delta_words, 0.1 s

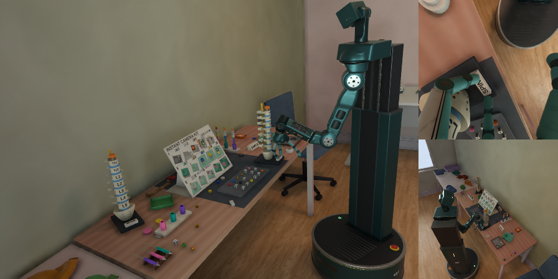R 356 789 1802, 0 100 0, 1 0 -100, 100, tips 0 -27 152, 94 54 138, -33 19 153. Base. Camera 841, -4 33 94, 99 12 0

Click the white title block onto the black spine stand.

R right 0 close 7t500502500i500500500m509495499 B500500500
